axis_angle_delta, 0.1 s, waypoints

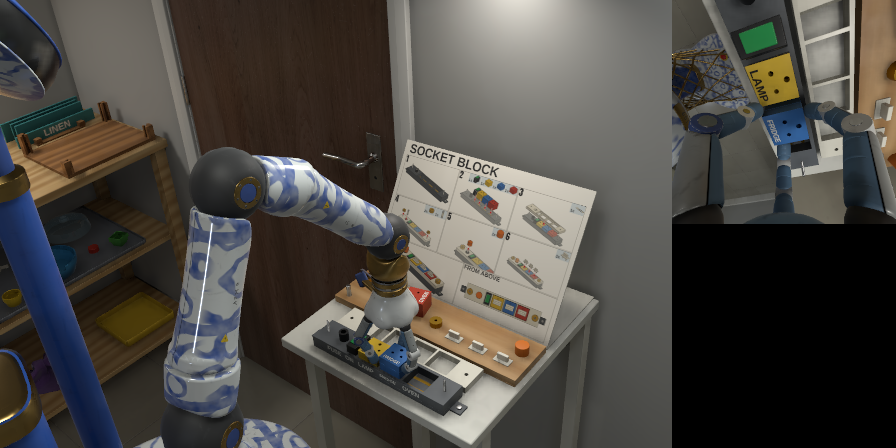R 437 81 55, 0 1 -100, 86 -51 0, 54, tips 0 -35 147, 30 17 147, -31 17 147. Base. Camera -102 -731 934, 41 75 -52, 84 -53 -10

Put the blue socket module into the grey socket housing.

position: 0.0 0.0 0.0; rotation: -0.07 0.71 0.70 0.7; gripper: 5.6; thumb: 0.0 -0.1 0.0; index: 0.2 0.1 0.0; middle: -0.1 0.0 0.0
base: 0.0 0.1 0.0
